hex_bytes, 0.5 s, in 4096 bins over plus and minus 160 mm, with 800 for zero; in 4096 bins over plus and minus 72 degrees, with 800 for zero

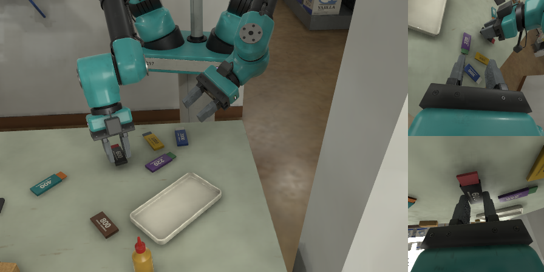R -205 539 666, 17 93 -33, 90 -1 44, 28. L -24 463 744, -73 49 -47, -67 -36 65, 42. Camera 1421, 0 59 81, 100 1 0

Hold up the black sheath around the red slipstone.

7C49396EB67F79EA24FEE7D38E491174B8A04A28DB
